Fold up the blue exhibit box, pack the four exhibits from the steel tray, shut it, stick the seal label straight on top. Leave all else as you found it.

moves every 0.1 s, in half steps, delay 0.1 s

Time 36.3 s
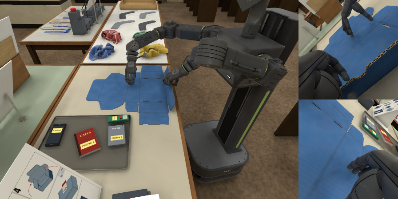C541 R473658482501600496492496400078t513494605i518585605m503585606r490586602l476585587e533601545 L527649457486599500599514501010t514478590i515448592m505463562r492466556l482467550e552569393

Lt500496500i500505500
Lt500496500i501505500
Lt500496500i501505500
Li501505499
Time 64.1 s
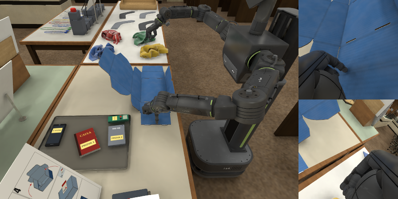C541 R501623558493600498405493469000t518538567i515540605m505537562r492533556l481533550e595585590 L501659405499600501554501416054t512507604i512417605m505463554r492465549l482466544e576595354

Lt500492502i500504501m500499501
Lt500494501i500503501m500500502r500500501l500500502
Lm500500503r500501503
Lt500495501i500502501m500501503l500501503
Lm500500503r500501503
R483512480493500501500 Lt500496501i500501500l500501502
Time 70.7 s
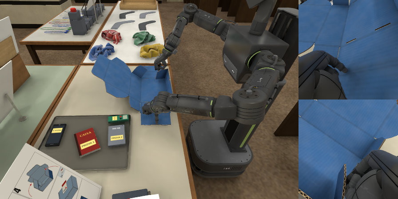C541 R518648489513596475401511489000t518537567i514544606m505537562r492533556l481533550e564580567 L501659405498600501554502416054t512508604i512419605m505463558r492465551l482467547e577595354

R542508451i501496499 Lt501493501i501502500
R532508467i501494498 Lt500494501m500500501r500500501l500500501
R519506482i500498499 Li500501500m500500502
R501488499i500498499 Lt500495501
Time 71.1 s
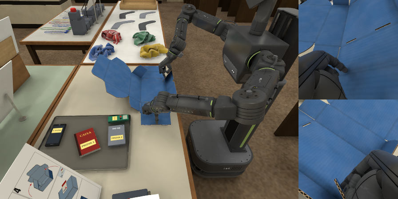C541 R525649482513596475401510490000t518537567i515540605m505537562r492533556l481533550e562580563 L501659405499600501554502416054t512508604i512418605m505463557r492465551l482466546e576595354

R484458515i500498499 Lm500500502r500501501l500501501
R474428528i500498500e529458519 Li500500501m500500502r500501501
R474408531 Lr500501502l500500501
R479420542501488504500
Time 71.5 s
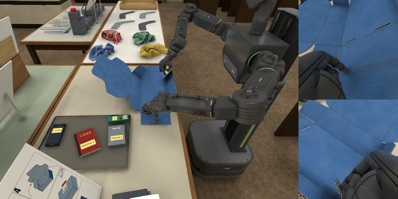C541 R523642484513596475401510490000t518537567i515539604m505537562r492533556l481533550e566575566 L501659405499600501553502416054t512508604i512418606m505463560r492466553l482467548e576595354

R482456559503464514500 Lt501494502i501502500m500500501
R483492577501444524500i500501501 Lt501489502i501506501m500500499r500499499
R481516590499432528500 Lt501485502i501510501m500500497r500500498l501500498
R482524594499428531500
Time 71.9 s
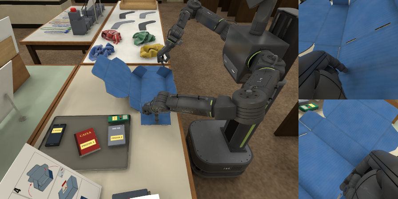C541 R520635494510597478405503470000t518537567i515539604m505537562r492533556l481533550e575578577 L501659405499600501554501416054t512508604i512418606m505463560r492466553l482467548e576595354

R484526596499426531500 Lt501487502i501509501m500500497r500500498
R484526596501426533500 Lt501489502i501507501m500500497r500500498l500500498
R484526596501426533500 Lt501491502i501505501r500500498
R481524596501426533500 Lt501492502i501504501m500500499r500499498l500499499
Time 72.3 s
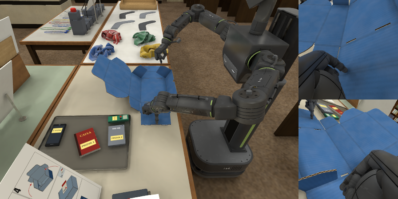C541 R517639510502598479425488435000t518537567i515539604m505537562r492533556l481533550e586587586 L501659405499600501554502416055t512508604i512418605m505463556r492466551l482467546e576595354

R482524594501424533500 Lt501493502i501503501m500500501r500499500
R482524594499424534500 Lt500494502i500502501m500500503r500499501l500500501
R484524593498424532500 Li500501500r500500502l500501502
R487520576498436527500e487522495 Li500502500m500500503r500500502l500501502
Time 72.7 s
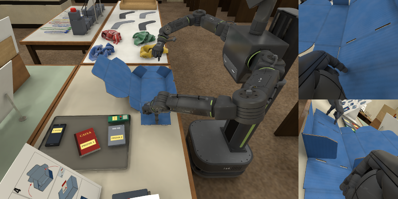C541 R514643526494597478461478411000t518537567i515539604m505537562r492533556l481533550e589595588 L501659405498600501554502416054t512508604i512418606m505463557r492465551l482466546e577595354

R492512546498458518500e487510495 Lt501490502i501506501m500500501
Lt501485502i501511502m500500498r500500499l500499499
R497502503 Lt501486502i501509502r500500498l501499498
Lt501487502
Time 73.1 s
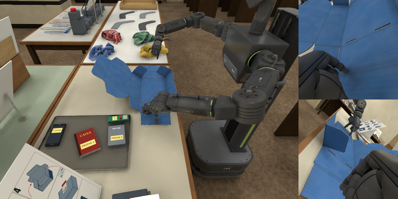C541 R513645534489596475485473405000t518537567i515539604m505537562r492533556l481533550e588596588 L501659405498600501554502416054t512508604i512418606m505463558r492466552l482466546e577595354

Lt501488502i501508501m500500498r500500498l500499498
Li501507501m500500498r500499498
Rt500501505i499509503
Rt498493525i497521504
Rt496472537i498537503
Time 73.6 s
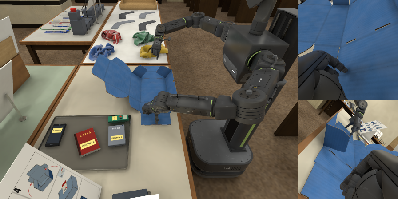C541 R513645534489596475485474405000t517538574i514546606m505537562r492533556l481533550e588596588 L501659405498600501554502416054t512508604i512418605m505463555r492465549l482465544e576595354

Rt496456530i499542498
Rt497460514l501500500
Ri500517496
Rt499489498
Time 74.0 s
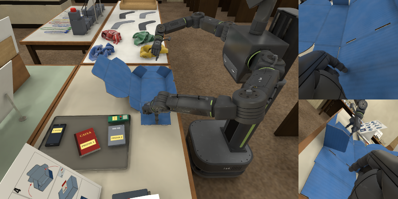C541 R513645534489596475485474405055t513495605i513587605m505537562r492533556l482533550e588596588 L501659405498600501554502416054t512508604i512418605m505463555r492465549l482465544e576595354

hold
Rt500497499
R499506496t500506501i500497501 L504524493t501487502i501509501
R499530493t500510498i500492501 L504488493t501479502i501516502l500501500
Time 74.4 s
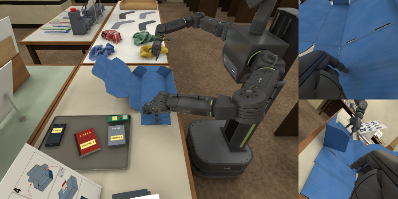C541 R513645534489596475485474405059t513491603i513589604m505537562r492533556l482533550e588596588 L501659405499600501554501416054t512508604i512418605m505463555r492465549l482465544e577595354

R500554492t500514493i500489497 L504442493t501472501i501524501
R502550493t500513487i500488491 L503398497m500499499r499499499l500500499
Rt500510488i500488486 L507366504503498503500t501486499i501512499e520448489
R506508500501502501500t500505493i501490490 L519364523501488501500m500499498e520440492
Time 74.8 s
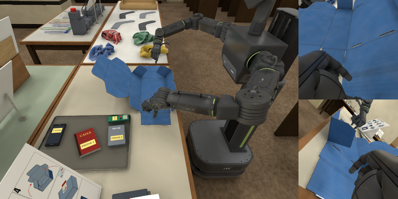C541 R512653533489596475485474405034t513508593i513572597m505537562r492533556l482533550e587599587 L501647404498600502554503416016t513481605i513441606m505462554r491464548l481465543e579591352

Rt500503497i500497495 L526390533501482501500t500519497i500482494m500501508r500502508l501502507
R501502499t500503499i500497499 L521434527t499516492i499487486m500501509
Rt500504499i500497499r500500499 Lt499508486i499492486
Rt500501500i500499500 L504492504t500497487i500503490
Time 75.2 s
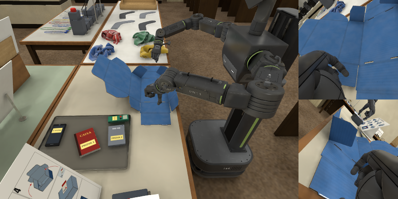C541 R513653533489596476484474405027t513512590i513566591m505537562r492533556l482533550e587599587 L504633408497600502560503420033t513493598i513431595m505463562r491466555l482467550e582584351

Rt500502500i500498500 Lt500492492i500502497
Rt500500501i500500501 Lt500497497i501503499
Ri500499500 L503498500t500497500i500501500
Lt500495499i501506498m500500499r500500498l500500499
Lt500498500i500502500m500501500r500500499l500500499
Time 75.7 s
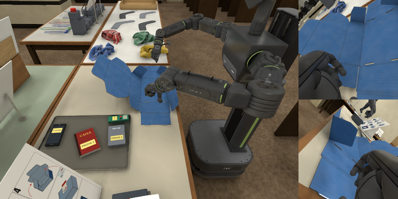C541 R513653533489596476484474405025t513513591i513565592m505537562r492533555l482533550e587599587 L504633409498600503560503420025t513487591i513434591m505463562r491466556l482467550e582584351

R503498500i500501500 L503494506499498501500t500497499i500504499m500500499
R504498502 L505486514499494501500t500503500i500499501
R506498503 L524486546497478503500t500501500i500501500m500499500
L552492583501456504500i500498501m500500501r500500501l500500501
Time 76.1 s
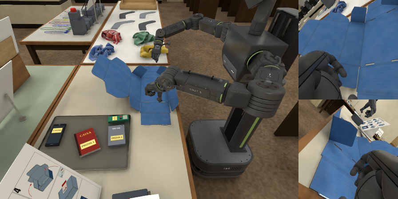C541 R513653533489596476484474405026t513513591i513566592m505537562r492533555l482533550e588599588 L505632410497600502562503421022t513485590i514437591m505463562r491466555l482467549e582583351

L576500618503438506500
R503498500 L590504635505428509500
L593506641507426510500
L590506641508424512500e417458590
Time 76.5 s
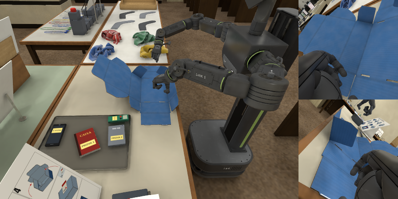C541 R513653534489596476484474405026t513513591i513566592m505537562r492533555l482533550e588599588 L516632428494600500584505445022t513485590i514436592m505463562r491466556l482467550e579576355

L587506641511424512500e398456625
L587506641511424512500e394432676
L576528618508436509500e411434687
L556558585505452509500e434450677
